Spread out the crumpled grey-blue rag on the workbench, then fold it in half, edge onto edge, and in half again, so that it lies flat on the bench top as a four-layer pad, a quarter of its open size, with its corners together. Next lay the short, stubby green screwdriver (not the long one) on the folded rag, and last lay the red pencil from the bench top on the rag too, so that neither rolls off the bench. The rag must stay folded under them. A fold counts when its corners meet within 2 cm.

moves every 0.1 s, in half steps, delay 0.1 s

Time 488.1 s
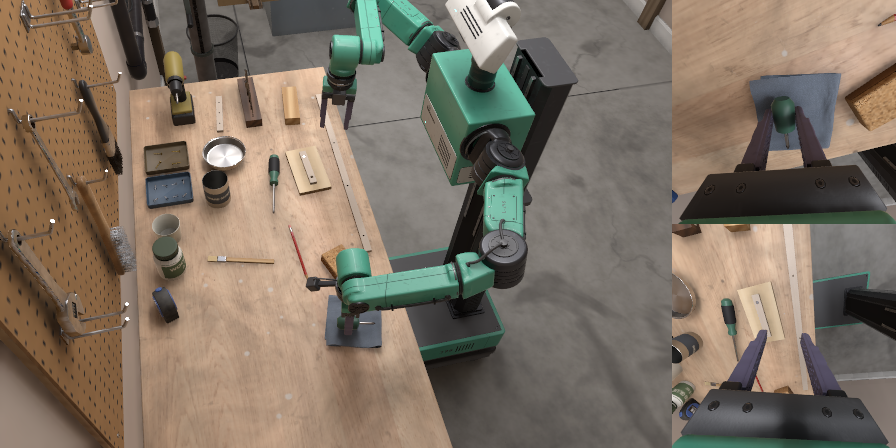C553 R508773535493600500600507498050e530718608 L517808410500600500502500600030e588735410

L503506503
hold
hold
hold
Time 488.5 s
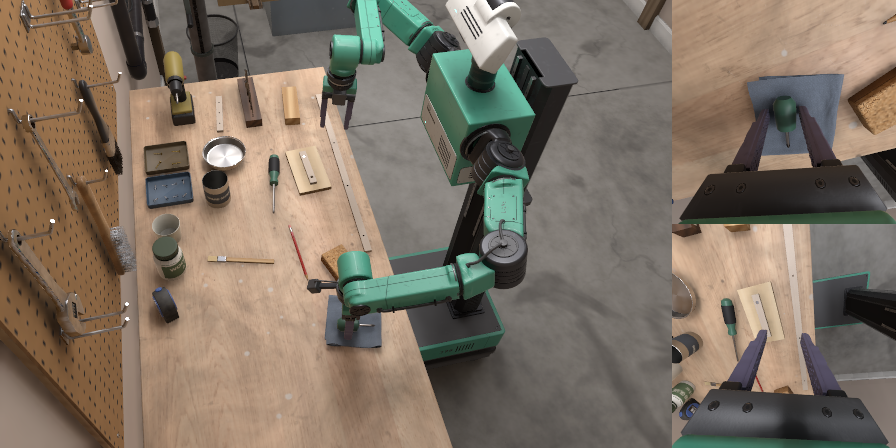C553 R508773535493600500600507498050e530718608 L517810410499600500502500600043e589735410

hold
hold
hold
L500496503
hold
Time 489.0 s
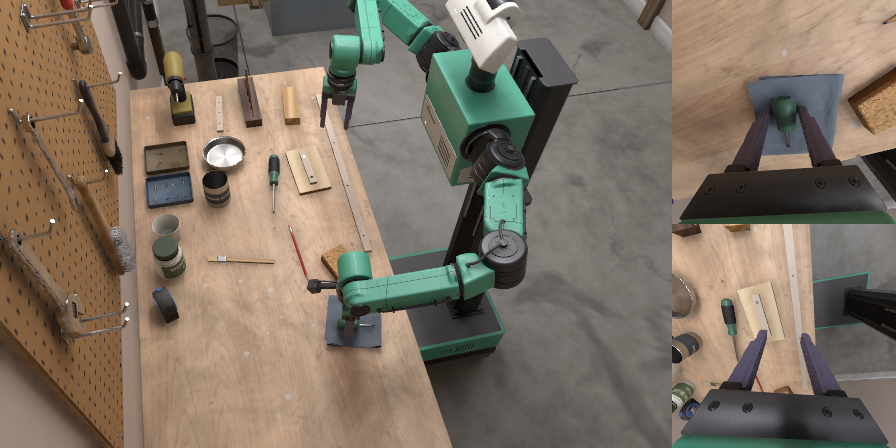C553 R508773535493600500600507498050e530718608 L517810410499600500502500600043e589735410

hold
hold
L501470501
L499440507500504500497
L484432534499522499500
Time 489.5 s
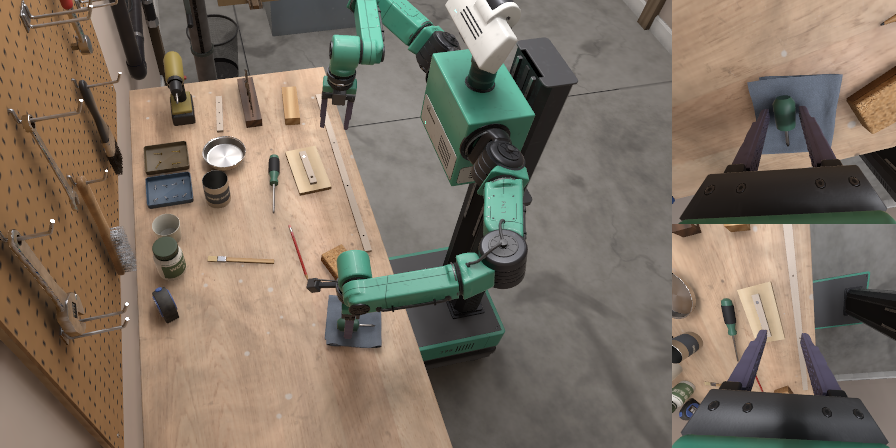C553 R508773535493600500600507498050e530718608 L517807410499600500502500600043e589735410

L466440565499544499500
L453464588499558499497
L446488598501566499493
L445498599501568499500e423482529
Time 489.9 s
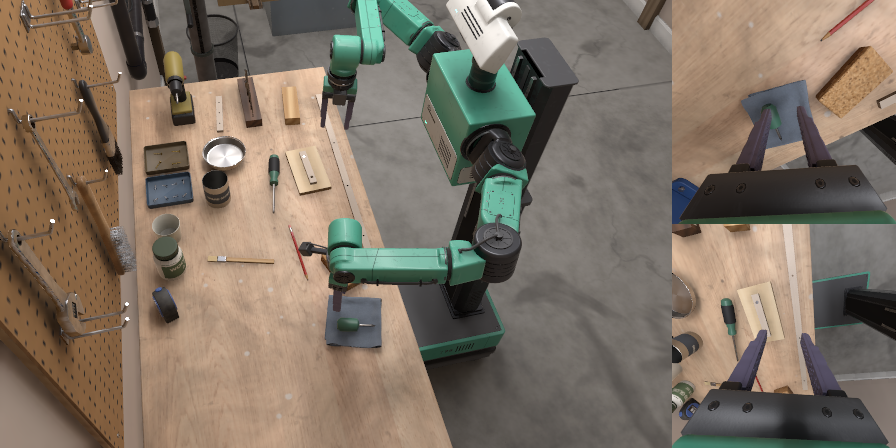C553 R508773535493600500600507498050e530718608 L510795422499600499531501595037e582731411

L445498599500568500496
L446498600501570501500
L447500602501570501497
L447506596501566501500
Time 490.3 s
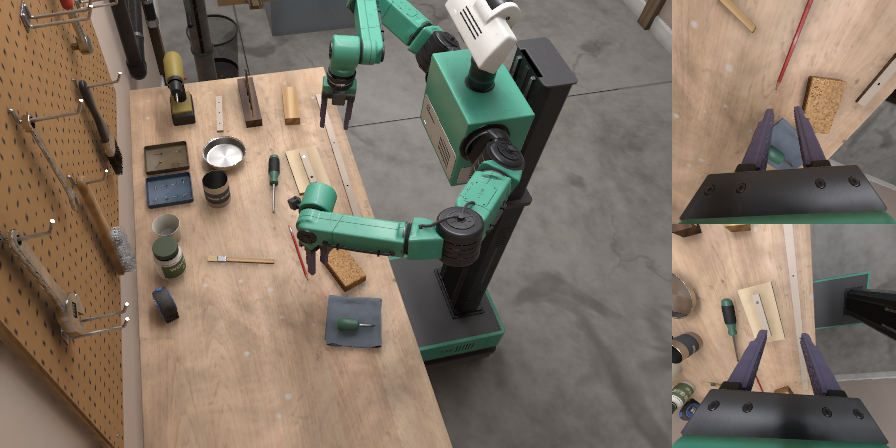C553 R508773535493600500600507498050e530718608 L498795444501600499575500566029e565728419

L453516588501560501500
L469530556500538503500
L488540522500516503500
L500528503
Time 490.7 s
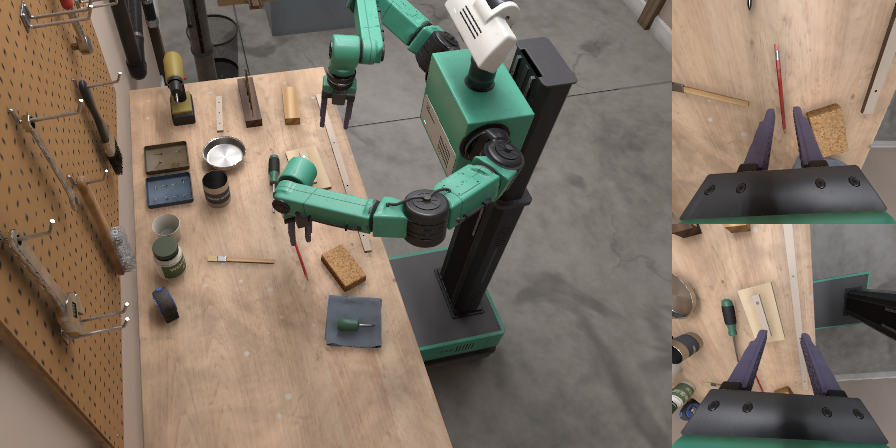C553 R508773536493600500600507498050e530718608 L488799462500600499595500530026e552730429

hold
hold
hold
L500520494500496500500
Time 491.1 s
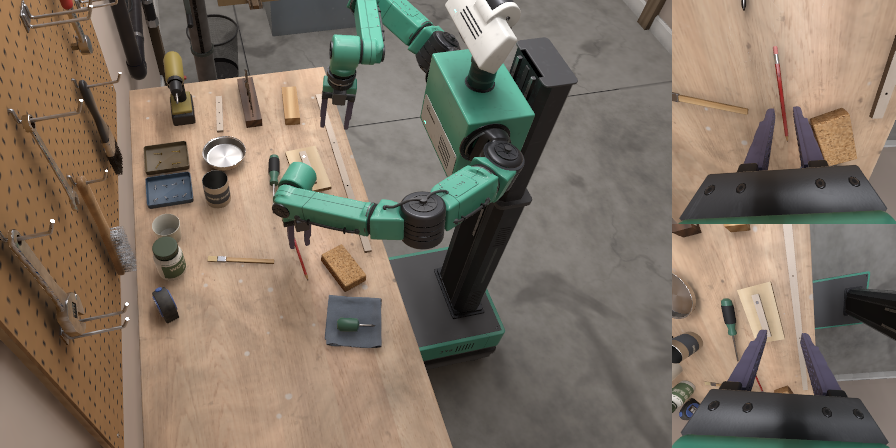C553 R508773535493600500600507498050e530718608 L488803462500600500596500528026e551732429

L498542490500494500500
L498546493
L500538497500498500500
L503522500
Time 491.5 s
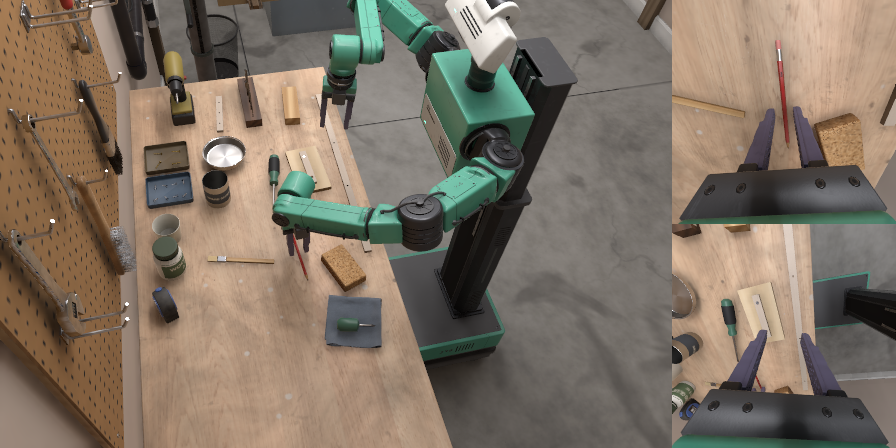C553 R508773535493600500600507498050e530718608 L487810461500600500595500531026e551735430

hold
hold
hold
L501500501500500500474
hold
